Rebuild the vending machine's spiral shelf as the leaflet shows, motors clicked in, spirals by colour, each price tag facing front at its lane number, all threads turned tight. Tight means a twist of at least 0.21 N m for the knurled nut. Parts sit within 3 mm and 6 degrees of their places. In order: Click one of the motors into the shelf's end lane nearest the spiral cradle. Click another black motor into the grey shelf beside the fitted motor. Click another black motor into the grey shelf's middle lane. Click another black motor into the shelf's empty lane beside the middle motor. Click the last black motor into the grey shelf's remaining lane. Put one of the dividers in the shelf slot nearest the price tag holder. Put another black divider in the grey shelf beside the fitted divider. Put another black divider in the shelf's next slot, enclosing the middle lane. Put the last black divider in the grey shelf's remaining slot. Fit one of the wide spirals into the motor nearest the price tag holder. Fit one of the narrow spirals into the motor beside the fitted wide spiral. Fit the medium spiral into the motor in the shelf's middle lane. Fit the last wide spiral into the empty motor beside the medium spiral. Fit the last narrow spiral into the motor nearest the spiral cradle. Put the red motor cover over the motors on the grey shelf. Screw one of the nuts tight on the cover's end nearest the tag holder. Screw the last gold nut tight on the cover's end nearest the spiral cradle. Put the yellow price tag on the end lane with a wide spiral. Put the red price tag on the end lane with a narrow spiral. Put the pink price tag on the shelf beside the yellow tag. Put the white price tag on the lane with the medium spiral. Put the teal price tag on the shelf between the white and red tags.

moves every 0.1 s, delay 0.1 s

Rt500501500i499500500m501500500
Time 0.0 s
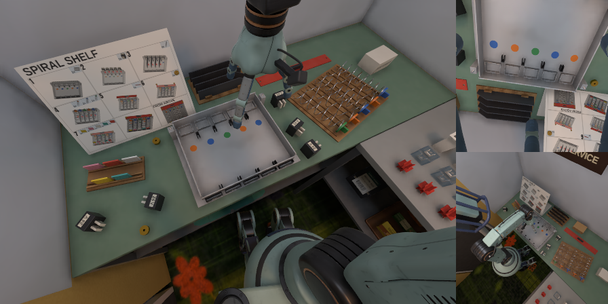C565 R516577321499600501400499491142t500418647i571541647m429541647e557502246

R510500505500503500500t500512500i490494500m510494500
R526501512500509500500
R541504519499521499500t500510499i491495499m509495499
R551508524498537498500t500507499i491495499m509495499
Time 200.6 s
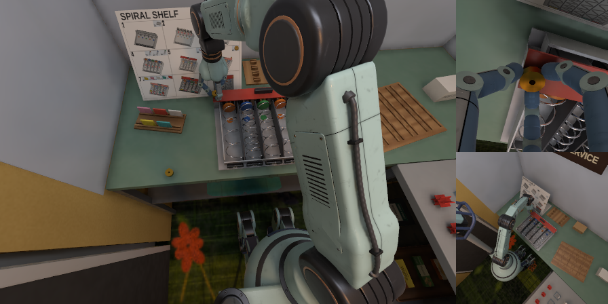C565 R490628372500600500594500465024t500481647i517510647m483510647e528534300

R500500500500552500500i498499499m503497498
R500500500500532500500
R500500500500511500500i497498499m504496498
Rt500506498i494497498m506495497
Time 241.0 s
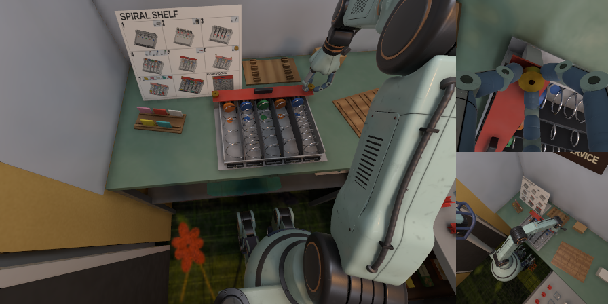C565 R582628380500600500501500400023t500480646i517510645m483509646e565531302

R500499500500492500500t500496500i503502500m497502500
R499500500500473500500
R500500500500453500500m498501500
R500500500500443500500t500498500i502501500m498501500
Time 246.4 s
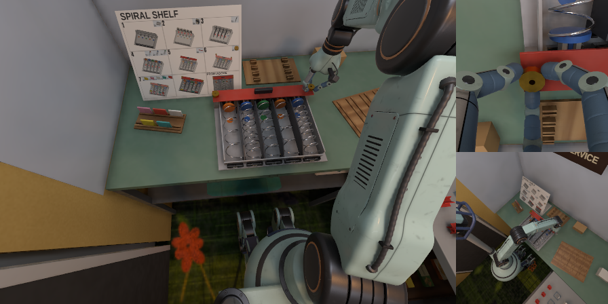C565 R582628380500600500417500556024t500481647i517510647m483510647e565531302

R500500500500555500500m504496498
R500500500500555500500
R500500500500554500500
R500500500500555499500t500505498
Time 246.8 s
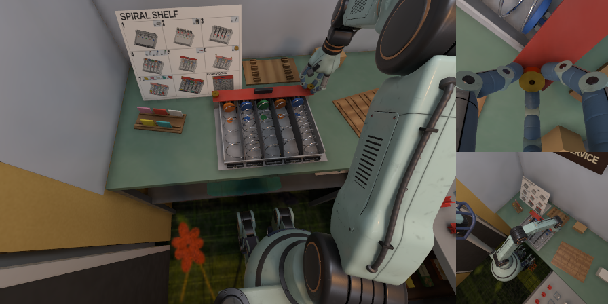C565 R582628380500600500485500599023t500481647i517510647m483510647e565531302

R500500500500555499500
R500500500500556500500m505496499
R500500500500555500500
R500501500500554499500m505496498
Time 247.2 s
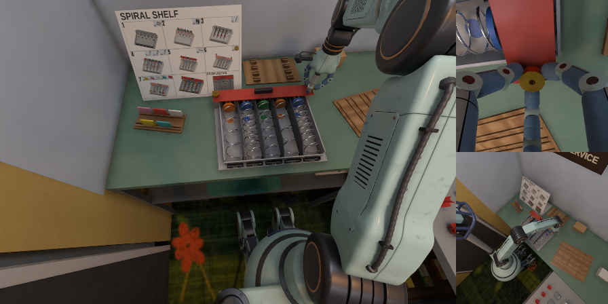C565 R582628380500600500563500578023t500481647i517510647m483510647e565531302

R500501499500555499500i495497498
R500500499500556500500t500506498
R500500500500555500500i494497497
R500501500500555499500
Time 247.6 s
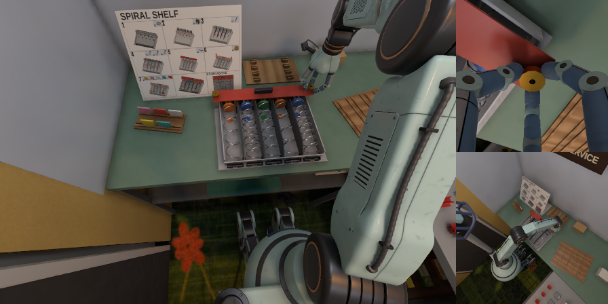C565 R582628380500600500600500497023t500481647i518510647m484510647e565531302

R500501500500555499500m505495497
R500500500500555500500
R500500500500555500500
R500500500500555499500
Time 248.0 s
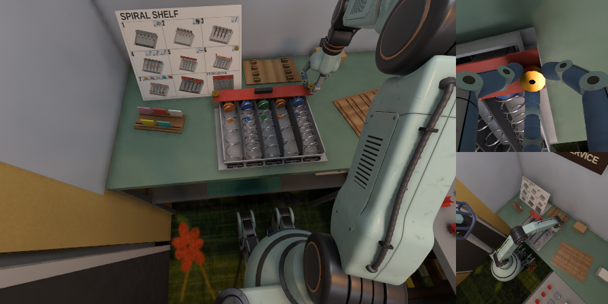C565 R582628380500600500565500424023t500481647i517510647m484510647e565531302

R500500500500555499500t500506498i493497497
R500500500500542500500
R500500500500521500500
Ri493497498
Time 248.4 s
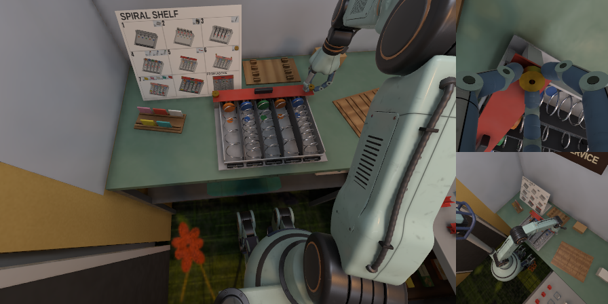C565 R582628380500600500503500400023t500481647i517510646m483510647e565531302

hold
hold
R500500499500499500500t500499498i499501498m498499498
R500501499500498500500t500498498i500501498m497499498
R500500500500497500500t500497498i501502498m497500498
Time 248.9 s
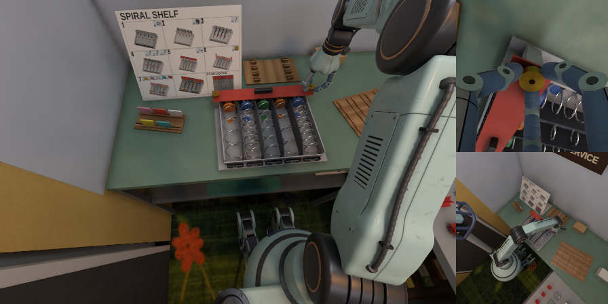C565 R582628380500600500502500400025t500479646i517510646m482509646e565531302

R500500500500492500500t500498499i501502499m497501499
R500500500500473500500t500497500i502502499m497503501
R500500500500453500500t500497501i503501501m498503502
R500500500500443501500t500498502i503501502
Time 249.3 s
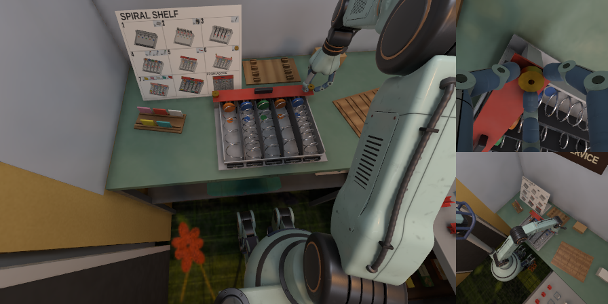C565 R582628380500600500521500402030t500477645i518512645m479510645e565531302

R500500500500441501500
R500500500500441500500i501500501
R500500500500441500500
R500500500500441501500
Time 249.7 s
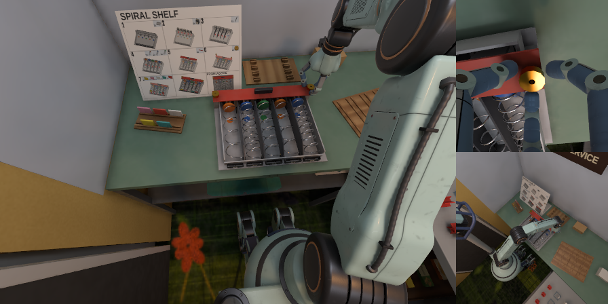C565 R582628380500600500588500453035t500474647i522513647m478512646e565531302

R500500500500442501500
R500500500500442501500
R500500500500441500500
R500500500500441500500
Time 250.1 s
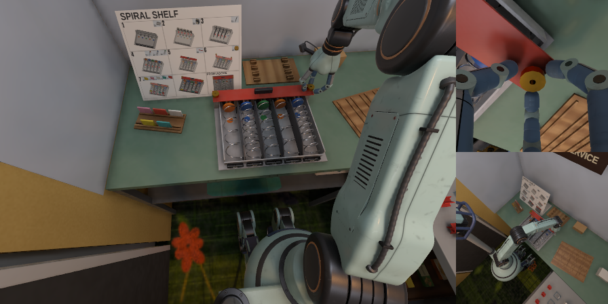C565 R582628380500600500592500538035t500474647i522513647m478512647e565531302

R500500500500441501500
R500500500500442501500
R500500500500442500500
R500500500500441500500
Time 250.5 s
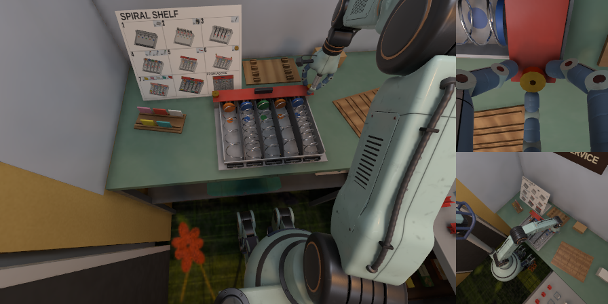C565 R582628380500600500529500596035t500474647i522513647m478512647e565531302

R500500500500441501500
R500500500500441501500
R500500500500441500500
R500500500500442500500
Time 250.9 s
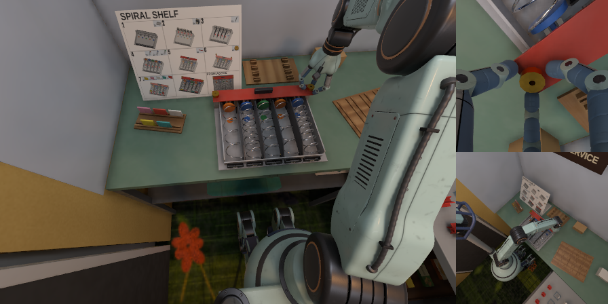C565 R582628380500600500436500577035t500474647i522513647m478512647e565531302

R500500500500441500500
R500500500500441500500
R500500500500442500500
R500500500500441501500
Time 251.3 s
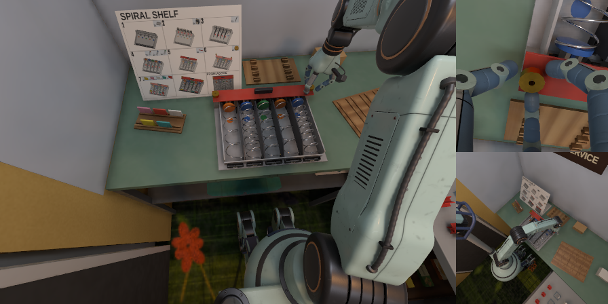C565 R582628380500600500400500499035t500474647i522513647m478512647e565531302

R500500500500441501500
R500500500500441500500
R500500500500445500500t500506500i496497500m504498500
R499500500500466500500
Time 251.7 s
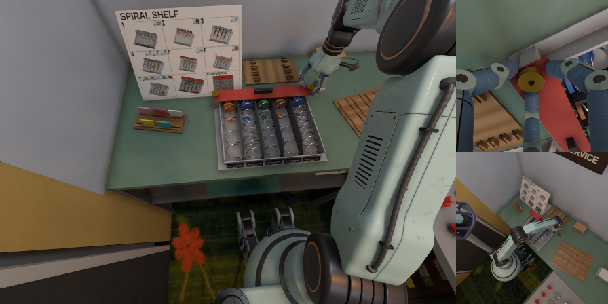C565 R582628380500600500437500423034t500475647i522513647m478512647e565531302

R500500500500488500500i495497500m504498500
Rt500503499i497498499m503498499
R500500500500500500500t500507497i493496496m507496497
Rt500508496i491495495m509495495
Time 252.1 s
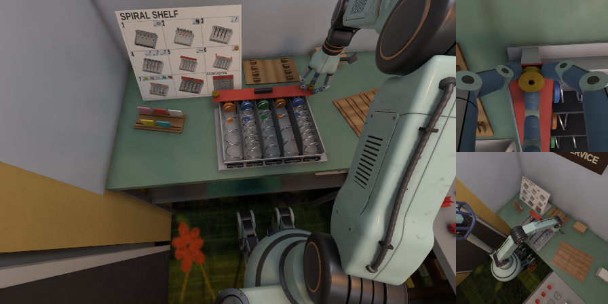C565 R582628380500600500454500411024t500480647i517510646m483510646e565531302

Ri492496496
Rt500509496i490494495m510494495
Rt500511495i488493494m512493494
Rt500512495i486492493m513492494
hold
Rt500512495
R499498500i487492493
Rt500511495i488493494m512493494
Rt500510496m511493495
Ri489494495m510494495
Ri490494495
R500499500500512500500t500509496m509495495
R500499500500534500500t500508497i491495496m508495496
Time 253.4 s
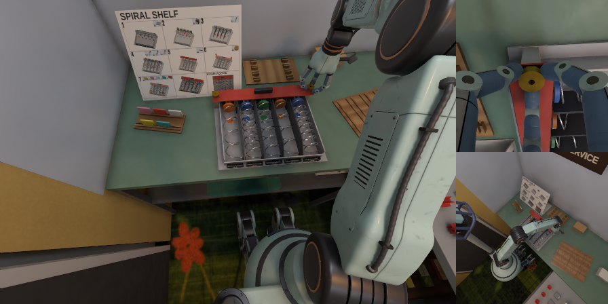C565 R582628380500600500452500413022t500480646i517509646m484510646e565531302

R500499500500550500500m507494496
R500499499500554499500i491496496
R500499499500555499500m506494497
R500499500500555500500t500507497i492496497m506495497
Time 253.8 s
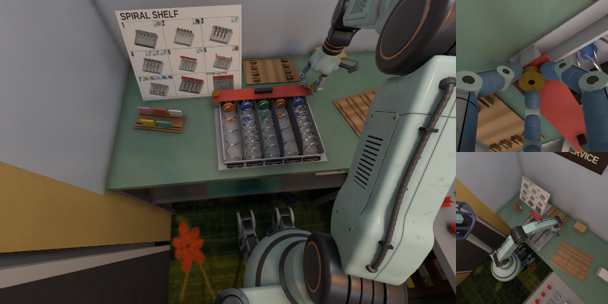C565 R582628380500600500410500457023t500480647i517509646m484510646e565531302

R500499500500555500500i493496497
R500499500500555499500
R500499500500555499500t500506497i494497497m505495497
R500499499500555500500
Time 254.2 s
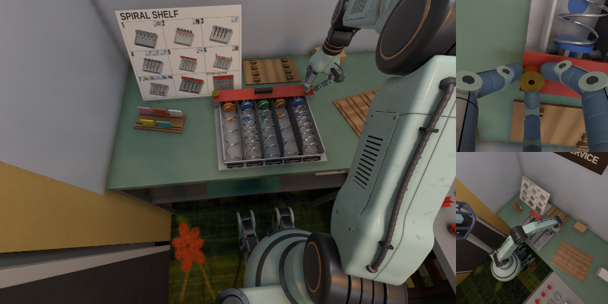C565 R582628380500600500407500537023t500480647i517509646m483510646e565531302

R500499499500555500500
R500499500500555500500t500507498i493496497m507495497
R500499500500555500500t500508497i492495496m508494496
R500499499500555499500i491495496m509493496
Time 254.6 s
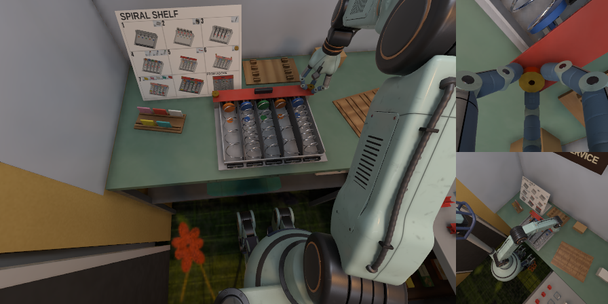C565 R582628380500600500465500594023t500480646i517509646m483510646e565531302

R500499499500555499500t500507497i492495496m507494496
R500499500500555500500t500506498i493496497
R500499500500556500500t500505498i494496497m506495497
R500499499500555500500m505495497
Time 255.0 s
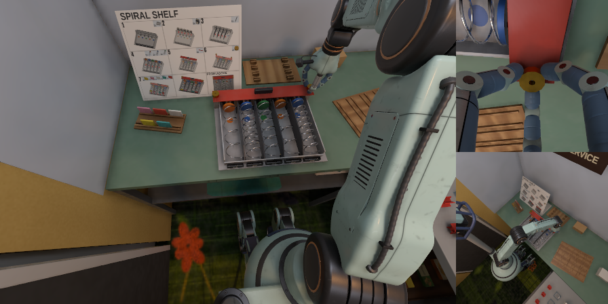C565 R582628380500600500545500589023t500481647i517509646m483510646e565531302

R500499499500555500500t500505498i495497498m504495498
R500499499500555499500t500504498
R500499500500556499500i495498498m503495498
R499499500500555500500m503496498
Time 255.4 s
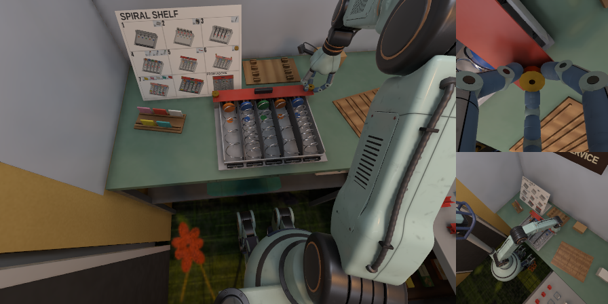C565 R582628380500600500596500527023t500480647i518509647m483510646e565531302

R499500499500555500500
R500500499500554499500t500505498i494497497m504495497
R500499500500555499500i493497497
R500499500500555500500t500506497i492497496m505495497
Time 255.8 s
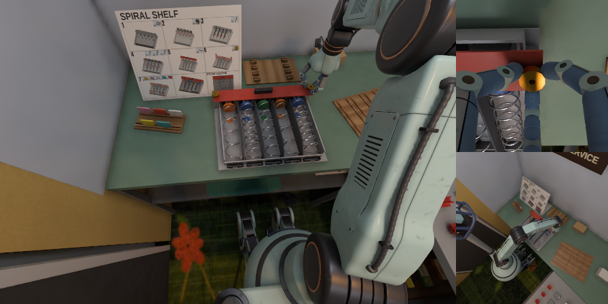C565 R582628380500600500579500439023t500480647i517509646m483510646e565531302

R500499500500555500500t500507497i491496496m506495497
R499499499500556499500m507494496
R499499499500543499500t500509497i490495496m509493496
R500499500500521500500t500509496i489495495
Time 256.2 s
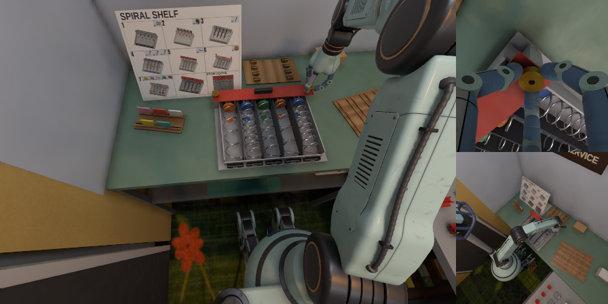C565 R582629380500600500519500402023t500480647i517509646m483509646e565531302

R500499500m508494496
Rt500508497i491496496
Rt500507497i492496496m507495496
Rt500504498i496498498m503497498
R500499499500499500500t500501500i499500500m500500501
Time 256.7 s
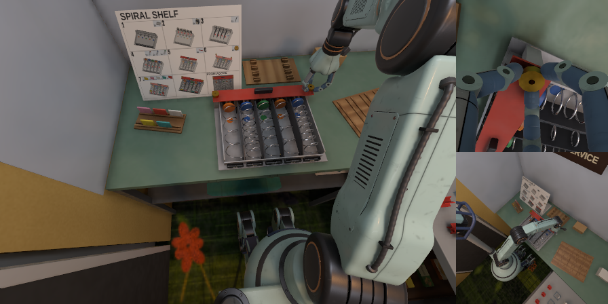C565 R582628380500600500501500400023t500480647i517509646m483509646e565531302

R500499499500497500500t500498500i502501500m498501500
R499499500500496500500t500496500i503502500m497502500
R499500500500484500500t500496499i504502499m496502499
R500500500500463500500i503502500m497502500
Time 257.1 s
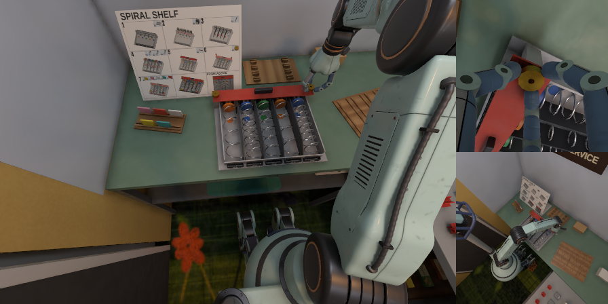C565 R582628380500600500504500400027t500478647i519510646m481510646e565531302

R500500500500449500500
R500500500500444501500
R500500500500444501500
R501500500500444501500
